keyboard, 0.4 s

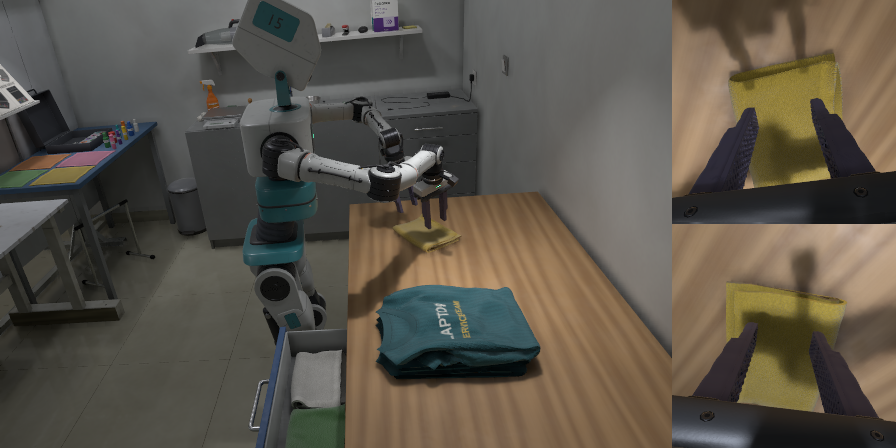R 265 799 1579, 8 98 19, -86 16 -48, 54. L 186 798 1716, 20 98 -4, 85 -15 50, 54. Base. Camera 1697, -4 44 90, 100 9 0

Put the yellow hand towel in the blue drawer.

R> a28 s17 i1 l1 L> a28 s17 i1 l2
